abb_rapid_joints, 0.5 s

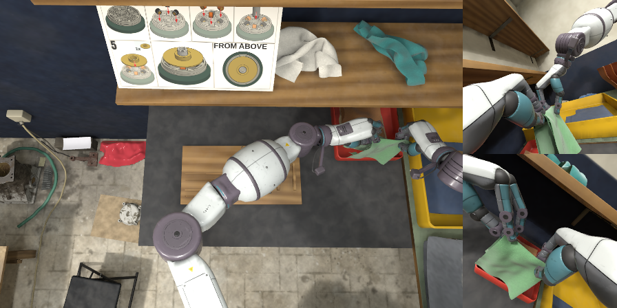R joints 132 37 -120 96 59 -42 66, 866 -104 193, 11 3 -99, 97 23 11, 0, tips 23 50 152, 30 70 154, 6 69 153. L joints 103 42 -91 85 -1 24 91, 847 3 226, 17 -72 -67, -43 56 -71, 0, tips 18 -47 154, 27 -63 155, 6 -64 155. Torso joints 451. Base. Camera 458 383 1209, 25 5 -97, 19 -98 0
T_ROB_R: MoveAbsJ [132.4,36.5,-119.8,96.0,59.5,-41.8,66.0], vmax, fine, tool0;
T_ROB_R: g_MoveTo 0.0;
T_ROB_R: Set_thumb [22.6,50.4,151.6];
T_ROB_R: Set_index [30.5,70.1,154.2];
T_ROB_R: Set_middle [6.2,69.1,153.4];
T_ROB_L: MoveAbsJ [103.5,42.3,-90.7,84.7,-0.6,23.5,91.0], vmax, fine, tool0;
T_ROB_L: g_MoveTo 0.0;
T_ROB_L: Set_thumb [17.6,-47.4,154.4];
T_ROB_L: Set_index [27.3,-63.3,154.8];
T_ROB_L: Set_middle [5.9,-64.4,155.1];
Set_torso [450.9];
Set_base [0.0,0.0,0.0];

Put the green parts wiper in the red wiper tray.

T_ROB_R: MoveAbsJ [131.8,35.0,-119.7,93.3,59.7,-41.5,66.2], vmax, fine, tool0;
T_ROB_R: Set_thumb [23.9,66.2,145.6];
T_ROB_R: Set_index [29.6,58.1,149.8];
T_ROB_R: Set_middle [5.7,64.6,151.5];
T_ROB_L: MoveAbsJ [103.8,41.2,-91.1,81.8,-0.2,24.4,92.0], vmax, fine, tool0;
T_ROB_L: Set_thumb [23.7,-74.8,144.6];
T_ROB_L: Set_index [28.4,-46.3,148.7];
T_ROB_L: Set_middle [6.6,-57.3,151.4];
Set_base [0.1,0.0,0.0];
